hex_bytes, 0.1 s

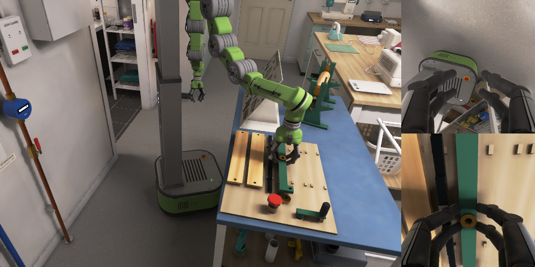R 337 670 822, 0 100 1, 98 0 -21, 21, tips 18 -18 146, 18 19 146, -18 19 146, -18 -18 146. L -2 970 1871, -1 98 -21, 91 10 40, 40, tips 18 28 147, 18 -27 147, -18 -27 147, -18 27 147. Base. Camera 1574, 2 56 83, 100 -3 0

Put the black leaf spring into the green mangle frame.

80A8097F6800800800F48800800800800800800800800800800800800800800800800800800AEB800800800800800800800800800800800800800800800
